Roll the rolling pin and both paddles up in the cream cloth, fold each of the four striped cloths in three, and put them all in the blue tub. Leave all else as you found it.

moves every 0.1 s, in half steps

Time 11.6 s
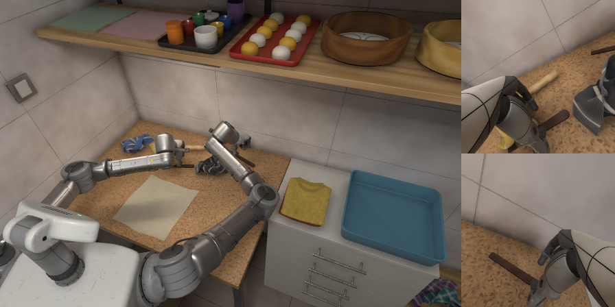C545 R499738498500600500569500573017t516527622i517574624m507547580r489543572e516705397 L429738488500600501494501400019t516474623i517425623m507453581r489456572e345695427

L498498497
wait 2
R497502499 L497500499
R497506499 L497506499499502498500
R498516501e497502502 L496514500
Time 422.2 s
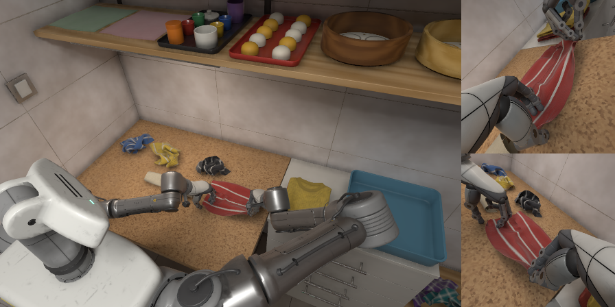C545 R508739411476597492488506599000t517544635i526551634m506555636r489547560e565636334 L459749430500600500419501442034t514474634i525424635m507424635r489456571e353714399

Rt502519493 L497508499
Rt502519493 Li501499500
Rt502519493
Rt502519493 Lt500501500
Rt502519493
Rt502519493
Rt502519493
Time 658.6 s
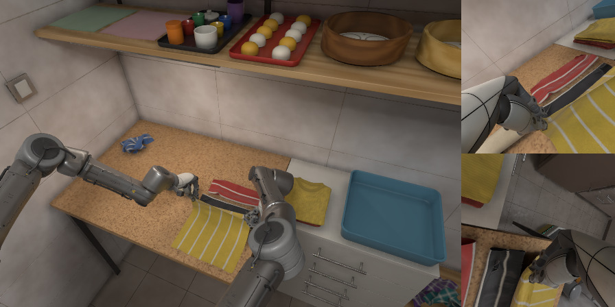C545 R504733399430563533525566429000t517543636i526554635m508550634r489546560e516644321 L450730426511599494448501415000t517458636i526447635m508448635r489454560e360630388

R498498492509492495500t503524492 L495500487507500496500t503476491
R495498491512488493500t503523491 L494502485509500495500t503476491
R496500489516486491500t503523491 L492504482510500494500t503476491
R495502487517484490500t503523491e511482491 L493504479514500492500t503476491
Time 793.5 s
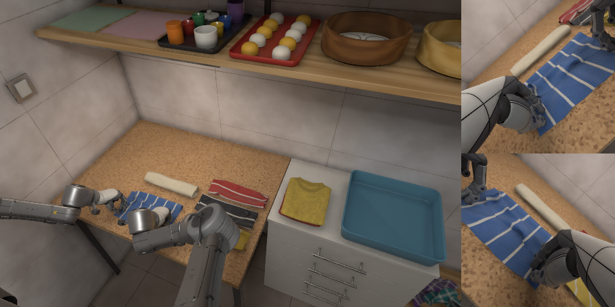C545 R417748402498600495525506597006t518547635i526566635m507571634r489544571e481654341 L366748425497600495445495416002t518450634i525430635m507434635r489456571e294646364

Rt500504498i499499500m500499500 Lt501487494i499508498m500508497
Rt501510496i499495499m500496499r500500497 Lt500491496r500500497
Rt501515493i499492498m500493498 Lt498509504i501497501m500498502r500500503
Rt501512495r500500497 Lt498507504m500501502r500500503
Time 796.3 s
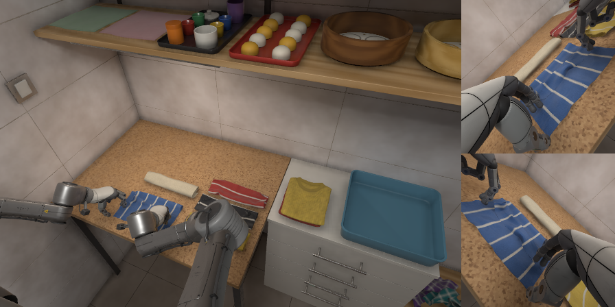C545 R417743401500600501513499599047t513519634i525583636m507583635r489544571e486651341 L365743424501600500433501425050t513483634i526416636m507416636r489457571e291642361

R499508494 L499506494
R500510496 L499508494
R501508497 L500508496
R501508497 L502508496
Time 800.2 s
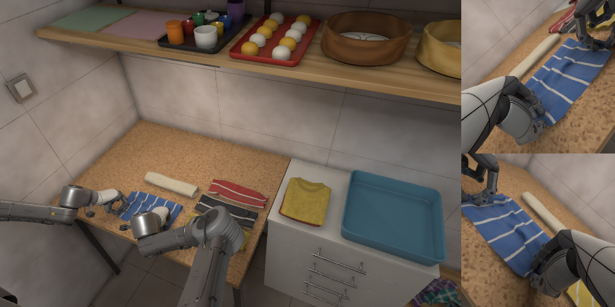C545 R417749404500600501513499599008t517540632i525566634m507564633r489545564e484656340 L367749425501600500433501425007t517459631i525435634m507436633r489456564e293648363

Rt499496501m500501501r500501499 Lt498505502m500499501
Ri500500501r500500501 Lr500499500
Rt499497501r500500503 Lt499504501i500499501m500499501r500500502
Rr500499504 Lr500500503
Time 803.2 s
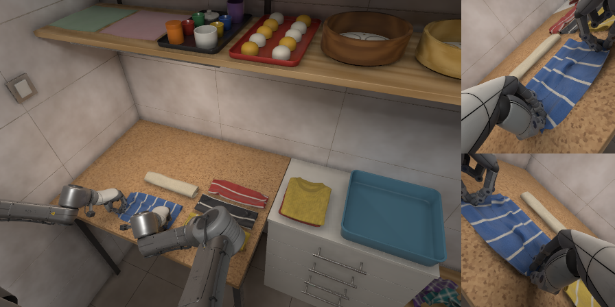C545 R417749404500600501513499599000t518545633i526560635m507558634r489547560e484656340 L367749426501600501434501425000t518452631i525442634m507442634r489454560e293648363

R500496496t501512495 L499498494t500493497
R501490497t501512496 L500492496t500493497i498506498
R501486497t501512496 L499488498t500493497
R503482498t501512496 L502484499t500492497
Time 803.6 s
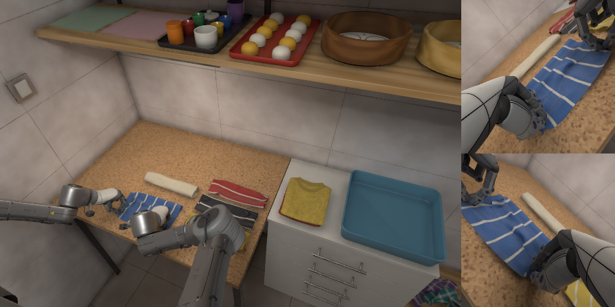C545 R417748404500600501513499599000t518544633i526559635m507558634r489547560e484655340 L367748426501600500434501425000t518453631i525443634m507443634r489454560e293646363

R503482498t501512495 L503484498t500492497
R502486499t501512495m499493497 L503486498t500492497
Rt501512495 L502490499t500492497
Rt501512495 Lt500492497
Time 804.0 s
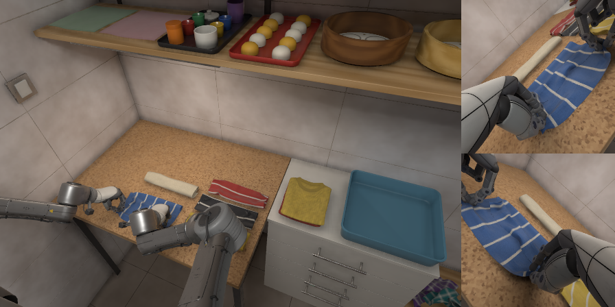C545 R417745404500600501513499599000t518544633i526560635m506558634r489547560e485654340 L367745426501600500434501425000t518453631i525443634m507443634r489454560e293644363

Rt501512495 Lt500492497
Rt501512495m500494497 Lt500492497
R502496499500502500500t501512495 L501498497500498500500t500492497i499506498
R504492500499508503500t501512495 L502494499497492499500t500492497m499506497
R505490502498514504500t501512495 L502490503496486500500t500492497
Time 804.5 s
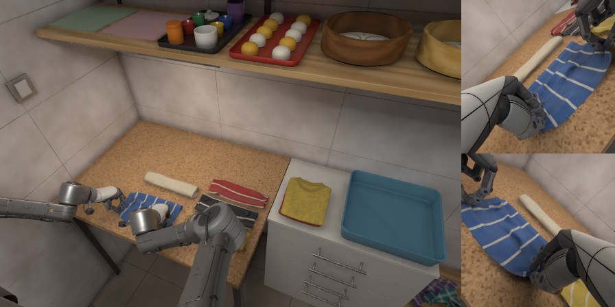C545 R417744404499600501515500599000t518544633i526559635m506558634r489547560e485653340 L367745426501600499435500424000t518453632i525443634m507443634r489454560e293644363

R508488502495518507500t501513495 L502484508493482499500t500491497
R509484508492516507500t501513495 L504482511489484501500t500491497
R512480514490512506500t501513495e496482505 L509478516489488504500t500491497
R513478518487506505500t501512495e492480507 L512478521486494508500t500491497i499506498
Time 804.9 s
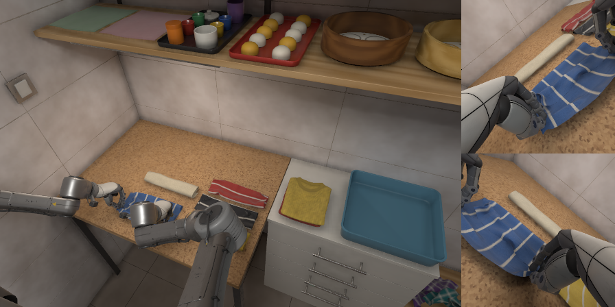C545 R419742406494600495526506596000t518544633i526559635m506558634r489547560e485652340 L368742429500600493444494417000t518452632i525443634m506444634r489454560e296640367

R513480523485504506500t501512495e491478508 L514478524485496511500t500491497
R515484526482502505500t501513495 L516480528484498512500t500491496m500506497
R515486531481500506500t501513495 L517488530484500512500t500491496i499507497
R516492532480500505500t501513495 L516492532484500512500t500491496
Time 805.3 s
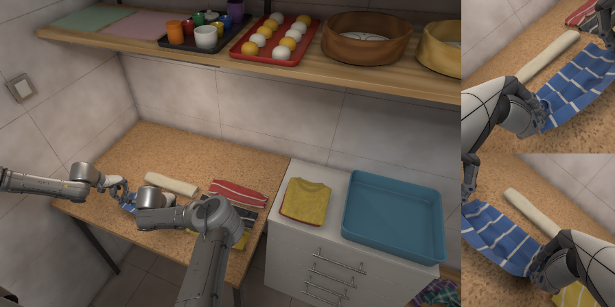C545 R422739411490598483527519594000t518544633i526559635m506558634r489547560e483648342 L370739434494598481446481418000t518452632i525443635m507444634r489454560e305633375

R516496532480500505500t501513495 L517496530483500514500t500490496
R515500531482500505500t501513495 L517498530485500513500t500490497e574488545
R514504529482500505500t501513495 L519504529485500511500t500490497
R516510528486500503500t501513495 L518508527487500510500t500490496
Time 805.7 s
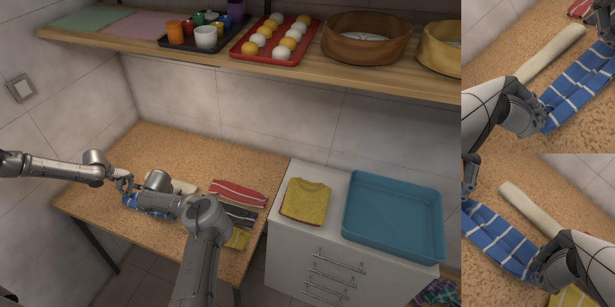C545 R424739418486594469526534590000t518544633i526559635m506558634r489547560e476649342 L373739441486594470448467421000t518452632i526444635m507444634r489454560e318630384

R511512524490500503500t501513495 L513512523489500509500t500490496m499507497
R509514516494500501500t501513495 L510514517492500507500t500490496i498507498
R508510509496500500500t501513495 L509512511t500490496
R506506503t501513495 L507508505499500503500t500490496
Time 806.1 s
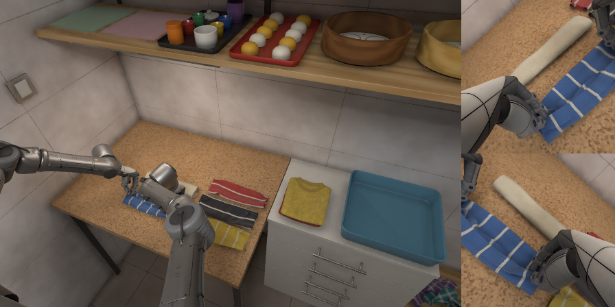C545 R426742422484591463525540588000t518544633i526559635m506558634r489547560e464655341 L375742445482591464450460424000t518452632i526444635m507444634r489454560e327633387

R503502498500500500500t501513495 Lt500489496i498508497
Rt501513495 Lt500489496
Rt501513495 Lt501489496m499507497
R503496494t501513495 Lt501489496
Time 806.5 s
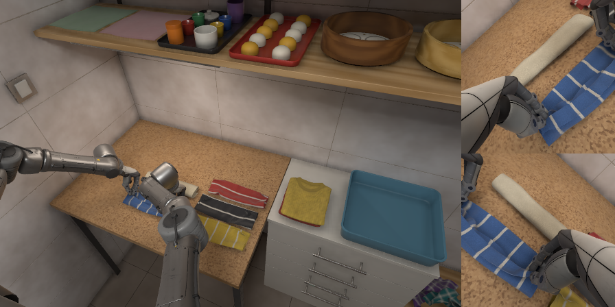C545 R426743423484591462525541588000t518544633i526559635m506558634r489547560e461656341 L376743445481591464450459424000t518452633i526444635m507444635r489454560e328634388

Rt501511497i498494498m500495498 Lt500490496i497506497m500506497
R503496494503500501500t499502499i499501499m500502499r500498504 L502496499502500499500t499500499i499499499m501497499r500501503
R504494495506500499500t498489501i500511500m500512501r500497507 L501494502503500498500t497514501i500488500m501486500r500503508
R505490497510500497500t497483501i500515500m500516500r500499506e521504500 L502492503507500496500t496521502i501486501m500481501r500501508
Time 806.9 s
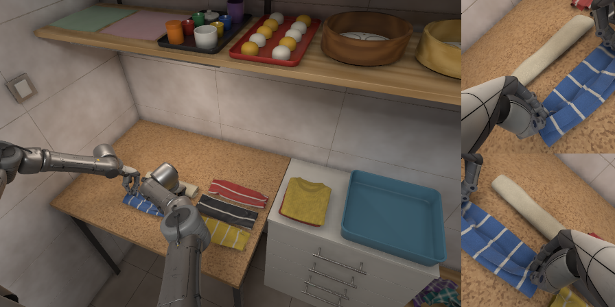C545 R427743423485592464525539589003t517543633i525562634m506561634r489544564e464655341 L376743446482592465450461423000t518455633i526441635m507441634r489455564e327634387

R504490500510500497500t497483502m500514501r500499506e517506497 L504492502509500495500t497519502i500485501m500484502r500501506
R506490499511502499500r500499505e520504498 L504492502509500495500m500492501r500501504
R504492500511502499500r500499504 L503492501507500496500r500501503
R504492500509500500500t500499500 L503492501505500497500t500501500
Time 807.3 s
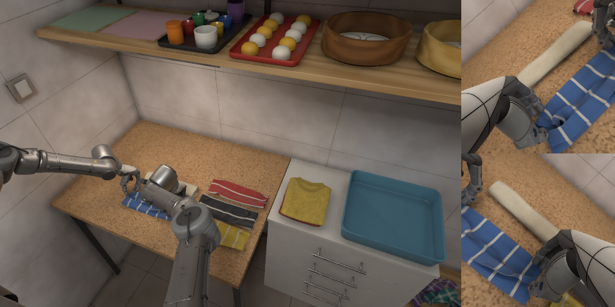C545 R428741425486595471527532591032t515526635i525575635m506575635r489543571e470655341 L377742448485594470448467421032t515473634i526426636m507425636r489457571e325633387

R502496496506500499500 L502496499503500498500
L502496499
Rm500499500 L501496497502500499500
hold
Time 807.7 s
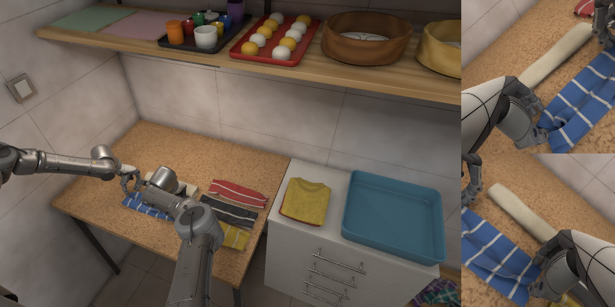C545 R428741425487596474527529592032t515527634i525575635m506575635r489543571e472655341 L377741448486595471448468421032t515474634i526426636m507425636r489457572e325633386

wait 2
L502498496
hold
R501496493 L502498496
hold
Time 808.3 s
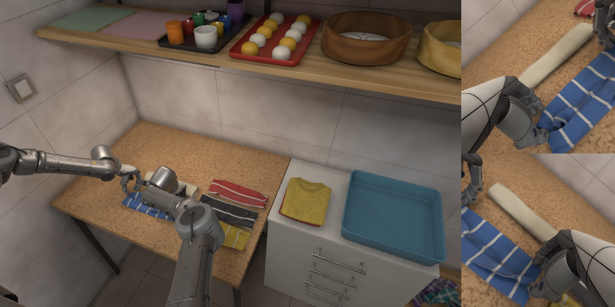C545 R428741425487596474527529592032t515526634i525575635m506574635r489543571e472655341 L377742448486595471448468421032t515474634i526426636m507425636r489457572e325633386

hold
hold
R502490499502498499500 L502490496502500499500
R501482502503498498500 L503482498503500498500
R500472500507500496500 L503470498507500496500
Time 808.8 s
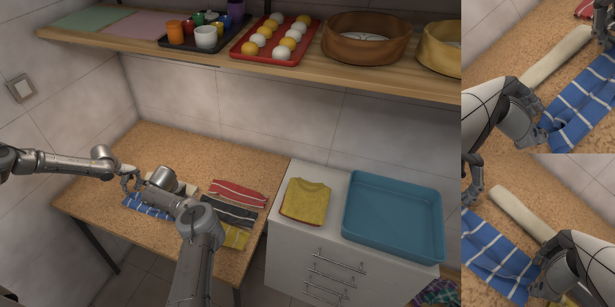C545 R428740425488596474526528592032t515526634i525575635m506574635r489543571e472654341 L377740448487595472448470420032t515474634i526426636m507425636r489457572e324632386

R497468499507500496500 L504466495510500497500
R494468497507500496500 L506466490510500497500
R492472493506500494500 L506470485508500498500
R486474487506500494500 L509474479507500496500
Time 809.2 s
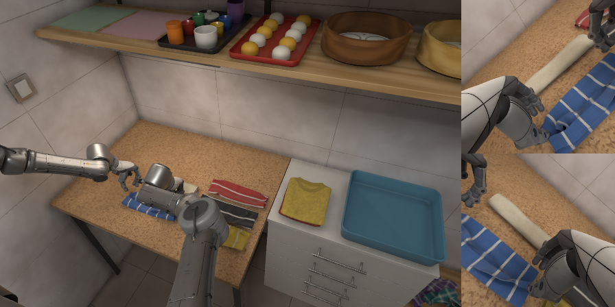C545 R427734426491597479527522594032t515526634i525575635m506574635r489543571e475650342 L378734447489597479447476419032t515474634i526426636m507425636r489457572e319629384

R483476482504500495500 L507478471507498496500
R479480475503502498500 L506480462508498498500
R477482472503502498500e495484507 L506482458506498499500e479494487
R478486473503502498500e495488503 L506488462504498500500
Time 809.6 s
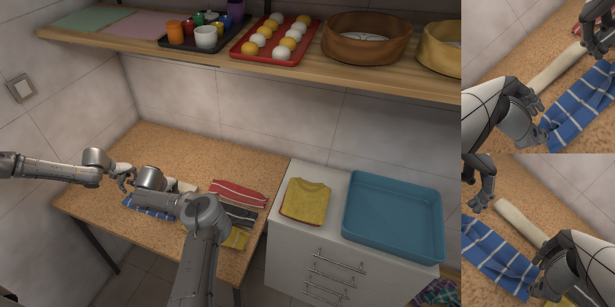C545 R422730422494598482529519594032t515526634i525575635m506574635r489543571e477646343 L380730441491598484448481417032t515474634i526426636m507425636r489457572e312628380

R483490478501502497500e489496501 L505492472
Re490502499 L502496483
L502498492500500500500
R501498497
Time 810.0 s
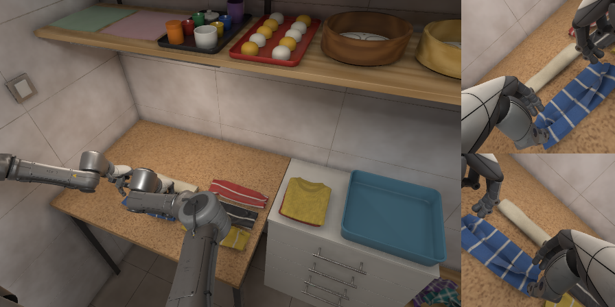C545 R420729420495598483530518594032t515526634i525575635m506574635r489543571e476645343 L380729438491598485448482416032t515474634i526426636m507425636r489457572e311627379

hold
hold
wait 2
L499496498
hold
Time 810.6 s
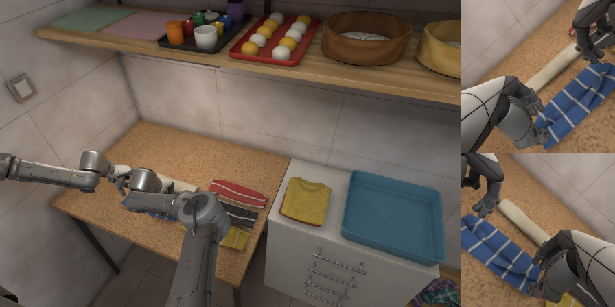C545 R420729420495598483530518594032t515526634i525575635m506574635r489543571e476645343 L380729438491598485448482416032t515474634i526426636m507425636r489457572e311627379

hold
hold
R514492492504500502500 L502498492500498500500
R527486487506502503500 L503498485
R540482482507502505500 L504500479500496500500
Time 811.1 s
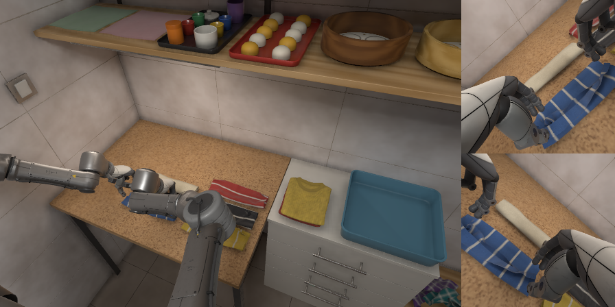C545 R422728419494599485530516594032t515526634i525575635m506574635r489543571e481645343 L380729437491598484449482416032t515474634i526426636m507425636r489457572e310627379

R548480480508502507500 L506500478500496500500
R553476479511502507500e574490485 L505504476498496501500
R554476478511502507500e570486486 L506508474498496501500
R550478479510502506500 L506510474498494501500
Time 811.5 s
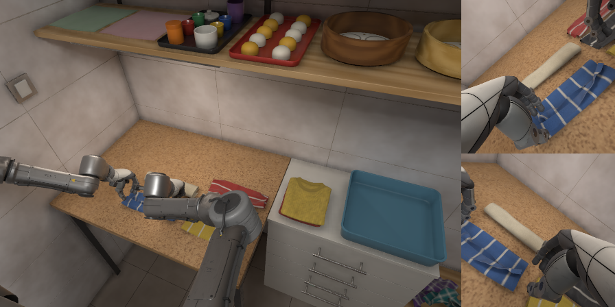C545 R432724415489599493531510595032t515526634i525575635m506574635r489543571e496642340 L381730433491598483452481414032t515474634i526426636m507425636r489457572e309628378

R544480480508502507500 L505512476
R539482483507502505500 L506514478500496500500
R533484486505502504500 L507516480
R524490489504502502500 L508516482500498500500
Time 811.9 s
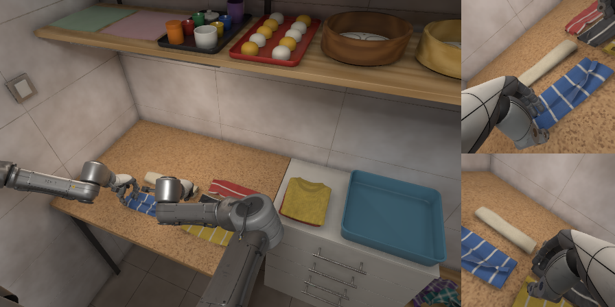C545 R440720413485599499532506595032t515526634i525575635m506574635r489543571e507641336 L382734428491598483454481413032t515474634i526426636m507425636r489457572e309631378

R517492490504502502500 L509518483
R510494494 L508522486
L506524487
L506528487
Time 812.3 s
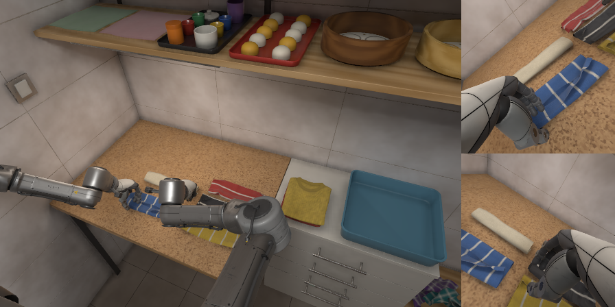C545 R442719412484599500533505594032t515526634i525575635m506574635r489543571e510641335 L384738426491598483455481413032t515474634i526426636m507425636r489457572e309635378

L507532489
L508528493
L506522494
L502510496
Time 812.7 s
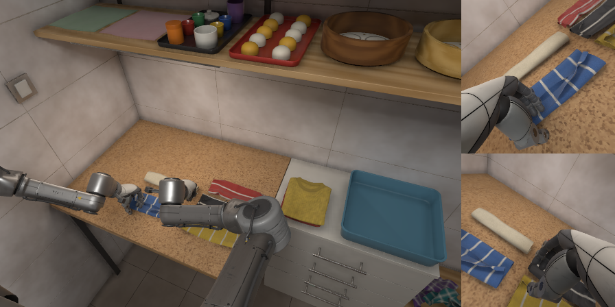C545 R442719412484599500533505594032t515526634i525575635m506574635r489543571e510641335 L385744425491598482455480413032t515474634i526426636m507425636r489457572e311640379

hold
hold
hold
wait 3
R502500499
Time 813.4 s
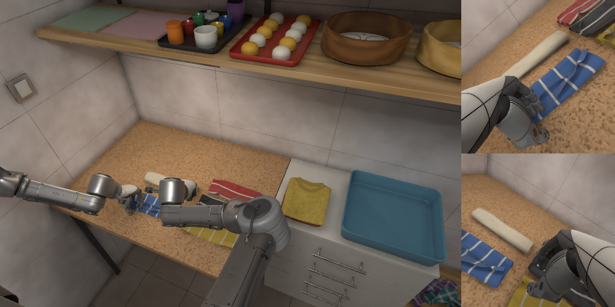C545 R442719412484599500533505594032t515526634i525575635m506574635r489543571e510641335 L385745425491598483455481413032t515474634i526426636m507425636r489457572e311641378

hold
R501498497
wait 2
L501498497
L501500497
hold
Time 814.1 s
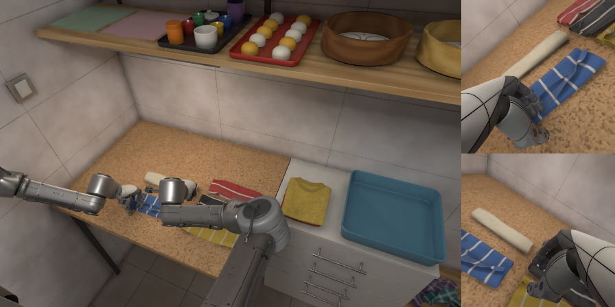C545 R442719412484599500533505594032t515526634i525575635m506574635r489543571e510641335 L385745425491598483455481413032t515474634i526426636m507425636r489457572e311641378

L502502496
hold
L500500496
hold
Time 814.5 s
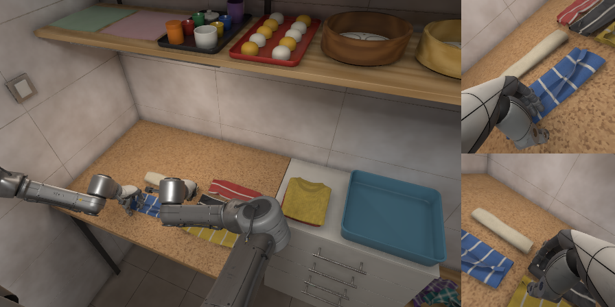C545 R442720412484599500533505594032t515526634i525575635m506574635r489543571e510641335 L385746424491598483455481413032t515474634i526426636m507425636r489457572e311641378

L501500497
hold
L501498497
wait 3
L503498501
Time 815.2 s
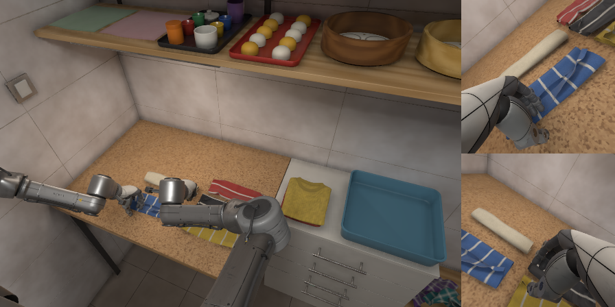C545 R442720412484599500533505594032t515526634i525575635m506574635r489543571e510641335 L385746424491598483455481413032t515474634i526426636m507425636r489457572e311641378

L505498504
L507498508
L506498510
L506500510
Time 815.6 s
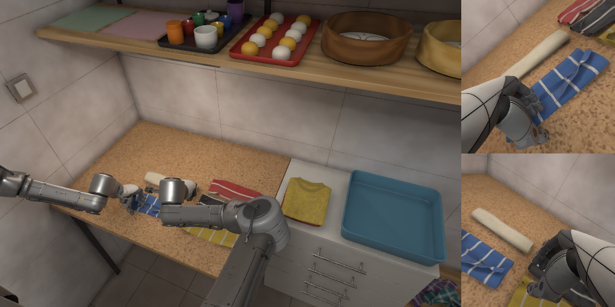C545 R442720412484599500533505594032t515526634i525575635m506574635r489543571e510641335 L386746426491598483455481413032t515474634i526426636m507425636r489457572e312642379

L508500509
L507500508
L506498510
L506498510
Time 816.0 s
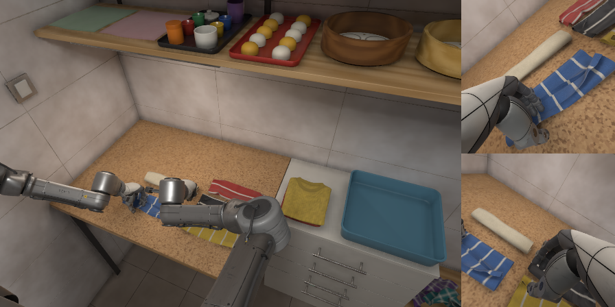C545 R442720412484599500533505594032t515526634i525575635m506574635r489543571e510641335 L387747428491598482455480413032t515474634i526426636m507425635r489457572e314642380

L506500510i500499500
L506500510
L506500510
L506498506
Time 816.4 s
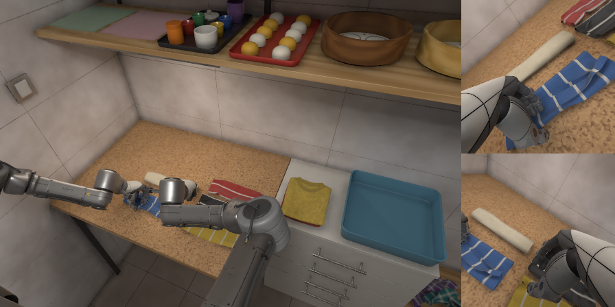C545 R442719412484599500533505594032t515526634i525575635m506574635r489543571e510641335 L388747432491598482455480413031t515474634i525426635m507426635r489457572e316643381

hold
Li500498500
hold
R501498497
L500500496m500498500
L497500490
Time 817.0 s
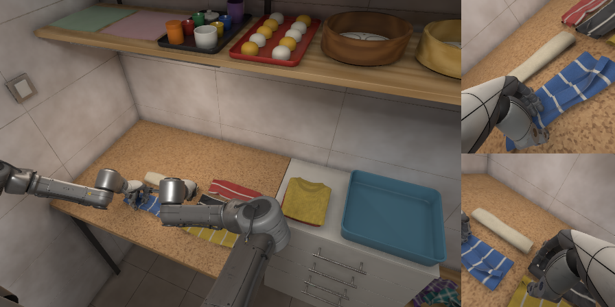C545 R442720412484599500533505594032t515526634i525575635m506574635r489543571e510641335 L388747432491598483455481413032t515474634i525426635m507426635r489457572e316643381

L495500487i500498501
L494502485
L495502482
L495500482i500501500
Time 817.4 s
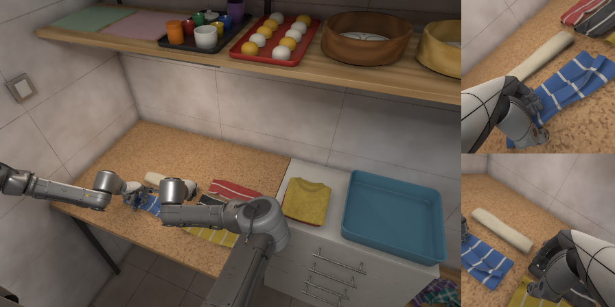C545 R442720412484599500533505594032t515526634i525575635m506574635r489543571e510641335 L387747430492598483455481413034t515474634i525423636m507424635r489457572e314643380

L493500483i501502500
L493500483i501503499m499501500
L496500484i500503499
hold
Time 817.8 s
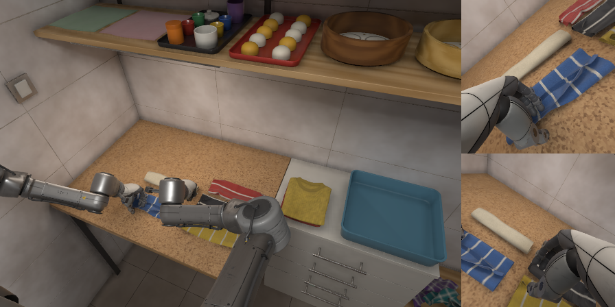C545 R442720412484599500533505594032t515526634i525575635m506574635r489543571e510641335 L386747427492598483455481413033t515474634i526425635m506425635r489457572e313643379

hold
hold
Lm501500501
hold
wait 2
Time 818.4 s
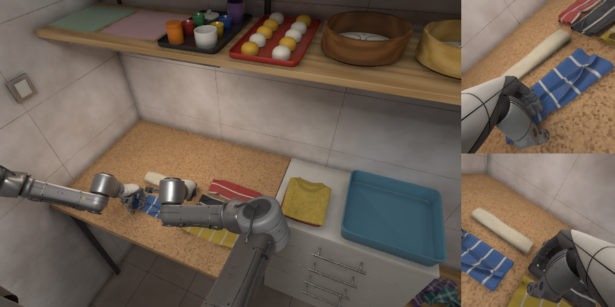C545 R442720412484599500533505594032t515526634i525575635m506574635r489543571e510641335 L386747427491598483455481413032t515474634i526426635m507425636r489457572e313643379

L501490497
L501480497
L501470497
L501466497m500500499
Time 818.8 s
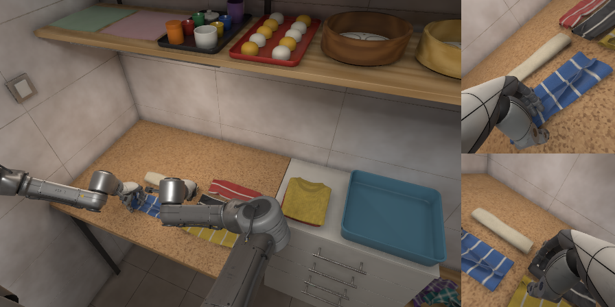C545 R442720412484599500533505594032t515526634i525575635m506574635r489543571e510641335 L386743427491598483455481413032t515474634i526426635m507425636r489457572e312640379

L499464498
L496464500
L489464504503502501500i500499500
L480466509504502500500
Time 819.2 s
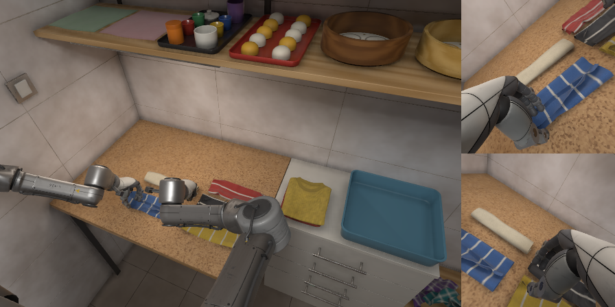C545 R442720412484599500533505594032t515526634i525575635m506574635r489543571e510641335 L384736428491598484454482413032t515474634i526426635m507425635r489457572e310636378

L472468511505502497500
L467472514505504497500
L463476516507504496500
L464480518507504496500
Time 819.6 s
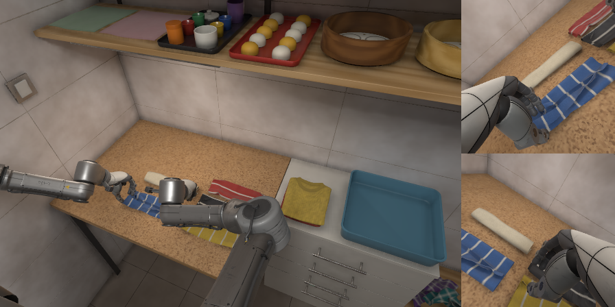C545 R442720412484599500533505594032t515526634i525575635m506574635r489543571e510641335 L377731432494599488452487414033t515474634i526425635m507425635r489457572e304631375

L468486513505504497500
L474490510504502500500
L486494503
L496496500502500499500
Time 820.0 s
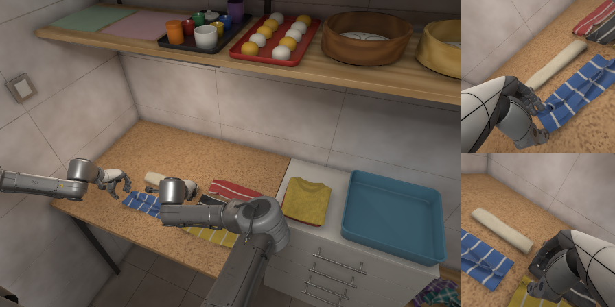C545 R442720412484599500533505594032t515526634i525575635m506574635r489543571e510641335 L373729434494599491450489414033t515474634i526425635m507425635r489457572e301630372

hold
hold
R506496494 L510498494503500498500
R513492490 L521498493509498495500
